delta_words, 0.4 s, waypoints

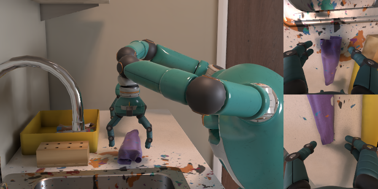R -52 333 1266, 1 100 -1, -99 1 11, 74, tips 0 -46 145, 12 45 147, -12 45 147. L -39 346 1040, -1 100 0, -100 -1 2, 94, tips 0 56 145, 12 -55 147, -12 -55 147. Base. Camera 412, 0 18 98, 100 1 0

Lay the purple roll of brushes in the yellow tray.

R right 9 down 6 near 1 tipaway 1 ccw 6 open 1t500500500i500500500m500500500 L right 1 down 5 ccw 2 open 1t500500500i500500500m500500500 B500500500
